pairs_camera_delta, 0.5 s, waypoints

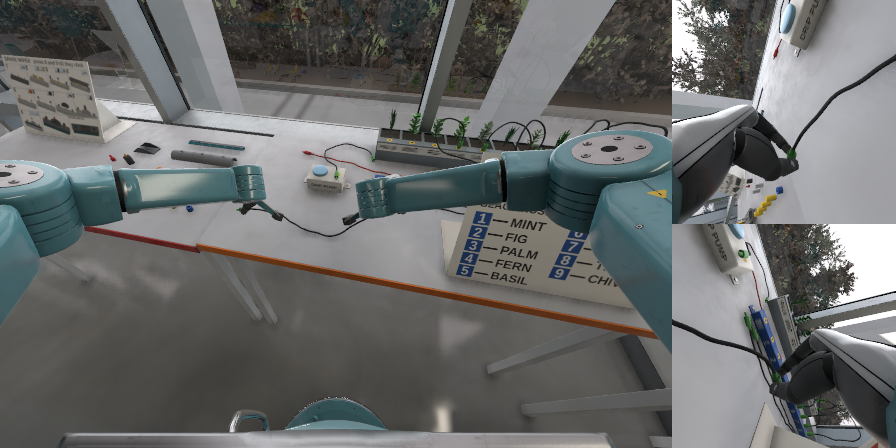R 173 -49 630, 53 45 72, 10 -88 47, 3, tips 14 33 124, 16 57 125, 7 45 64. L -253 -48 679, -51 53 68, -8 76 -65, 3, tips 14 -33 124, 16 -57 125, 7 -45 64. Base. Head 0 50. Camera 552, 0 -64 -77

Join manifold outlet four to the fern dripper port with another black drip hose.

R: position x=+37 y=-84 z=-47 rotation rx=+7.5 ry=-13.8 rz=+11.3 grip=-3 thumb thumb_x=+2 thumb_y=+6 thumb_z=-1 index index_x=+1 index_y=-5 index_z=-2 middle middle_x=+0 middle_y=-1 middle_z=+1 | L: position x=+69 y=-22 z=-25 rotation rx=-6.3 ry=+17.7 rz=-8.3 grip=-3 thumb thumb_x=+1 thumb_y=-6 thumb_z=-1 index index_x=+1 index_y=+5 index_z=-2 middle middle_x=+0 middle_y=+0 middle_z=+1 | base forward=+0 left=+0 turn_left=+0.0
